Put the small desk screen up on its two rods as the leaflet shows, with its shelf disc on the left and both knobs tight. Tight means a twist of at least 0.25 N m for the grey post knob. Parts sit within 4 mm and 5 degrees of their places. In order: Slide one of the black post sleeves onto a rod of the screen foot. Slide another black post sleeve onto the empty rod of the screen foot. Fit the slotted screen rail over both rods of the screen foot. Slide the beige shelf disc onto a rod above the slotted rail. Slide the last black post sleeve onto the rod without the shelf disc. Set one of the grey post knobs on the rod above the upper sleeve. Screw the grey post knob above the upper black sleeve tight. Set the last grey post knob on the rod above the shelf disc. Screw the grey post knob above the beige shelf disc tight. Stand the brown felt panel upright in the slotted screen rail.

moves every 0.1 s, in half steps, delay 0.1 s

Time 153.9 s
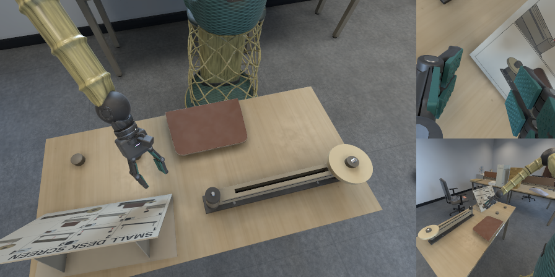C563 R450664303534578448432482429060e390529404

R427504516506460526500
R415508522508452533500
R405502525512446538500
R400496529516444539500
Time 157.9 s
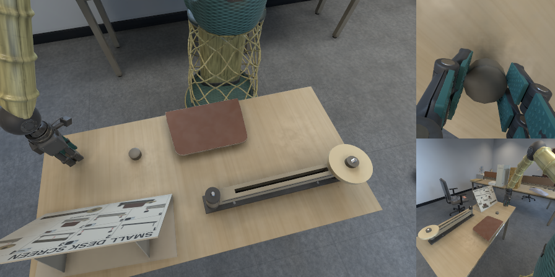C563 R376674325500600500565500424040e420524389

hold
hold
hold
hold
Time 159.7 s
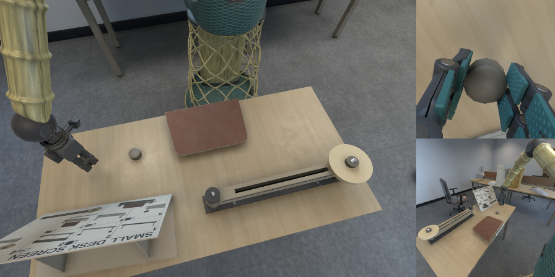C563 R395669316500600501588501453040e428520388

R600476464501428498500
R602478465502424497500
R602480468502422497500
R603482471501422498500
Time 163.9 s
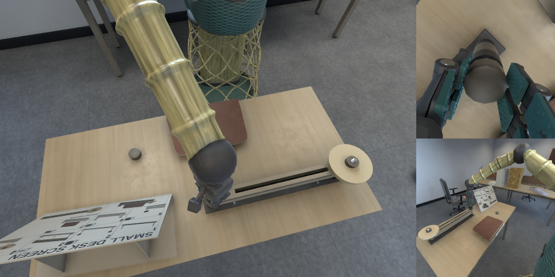C563 R499650286501600501435500576040e448531376

hold
R500502500500500500504
R500504500500508500500
R500504500500544500500
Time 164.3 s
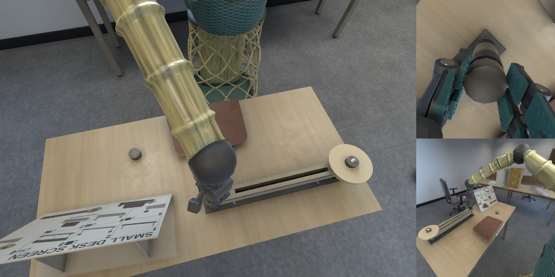C563 R499651286501600501436500577040e448531376

R500500500502582501500
R500498500500598500500
R500496500502602501500
R500496500502602501500
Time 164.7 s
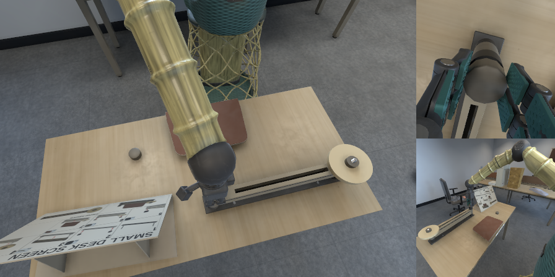C563 R499652286501600501491499600041e455528377

R498496499502602501500
R498496499502602501500
R498496499502602501500
R500496497502604501500
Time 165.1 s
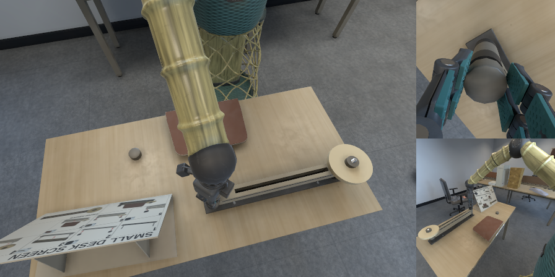C563 R499652286501600501563499578041e467524379

R500496497502602501500
R500496497500602500500
R498496499500602500500
R498496499500602500500
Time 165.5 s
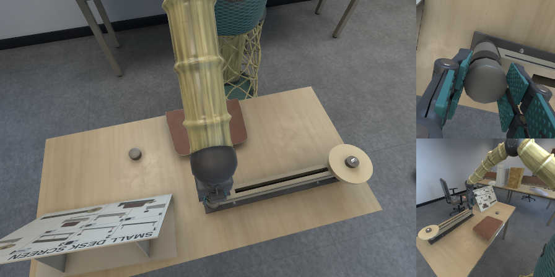C563 R499652286501600501599499511041e481523381

R498494499500598500500
R497494498500574500500
R497494498498548499500
R497494498497536500500
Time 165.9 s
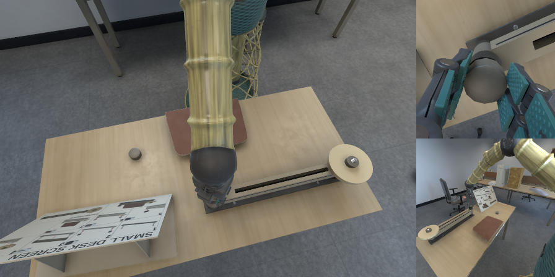C563 R500652286501600502587500450041e492524383

R497494498499534502500
R498494499499534502500
R498494499499538502500
R497494498500562500500
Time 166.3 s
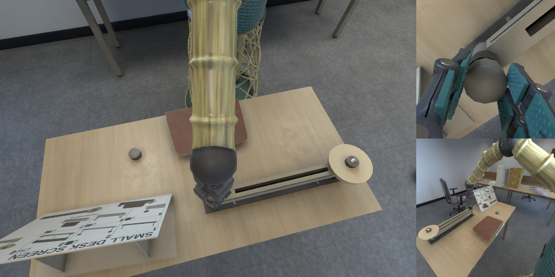C563 R500652286501600501570500429041e497524384

R497494498500588500500
R497494498499600502500
R498494499499596502500
R498494499499572502500e528508506
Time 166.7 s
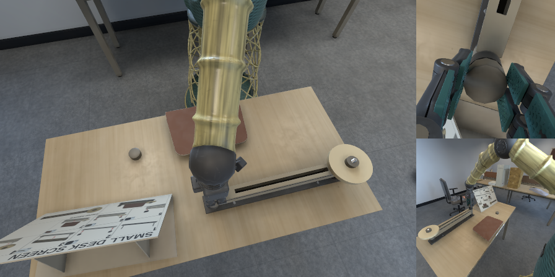C563 R500652286501600501513501401041e506527385

R497494500499544502500e503498502
R496494499499532502500
R496494499500528500500
R498494499499528502500e506500502
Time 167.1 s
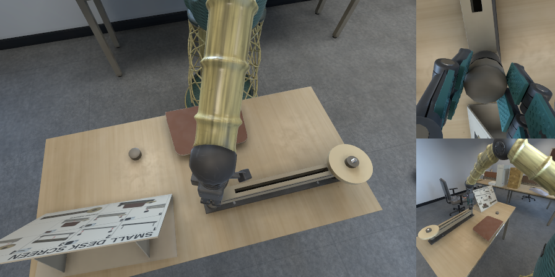C563 R500652286501600501478501403041e509528386

R498494499499528502500e497496500
R497494500500534500500e494496498
R497494500500554500500e500498500
R497494500500576500500e504500501
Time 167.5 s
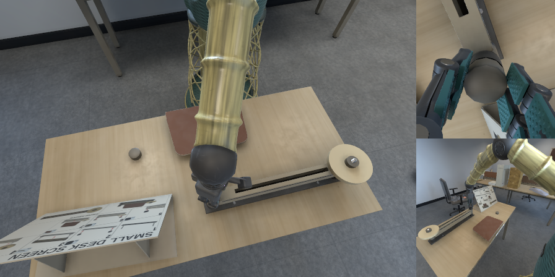C563 R500652286501600501453501412040e510528386

R497494500500586500500e500500500
R497494500500588500500e500500500
R497494500500590500500e496498499
R497494500500590500500e493496500
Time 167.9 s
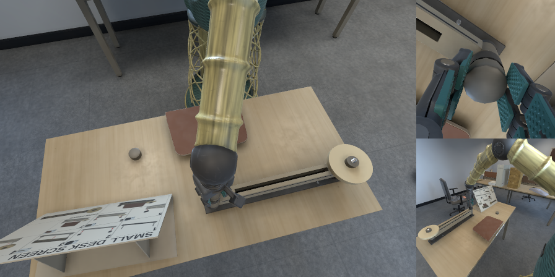C563 R499652286500600501409501458040e510529386

R497494500500580500511e502500501
R497494500500548500500
R499494502500518500500
hold
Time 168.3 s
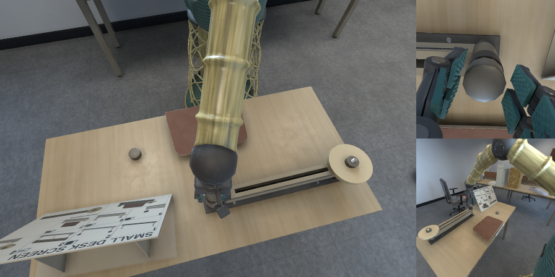C563 R499651286500600501400500504052e511529386

R500502500
hold
hold
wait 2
R500500500500454500500
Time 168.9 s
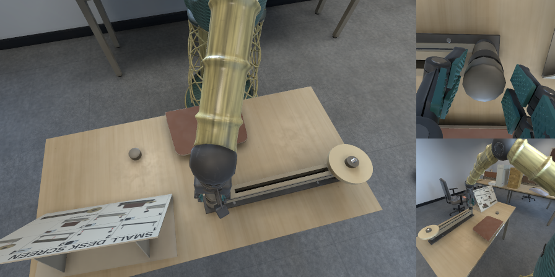C563 R499652286500600501400500505052e511529386

R500500500500408500500
R500498500500394500500
R500498500500392500500
R502500501500392500500
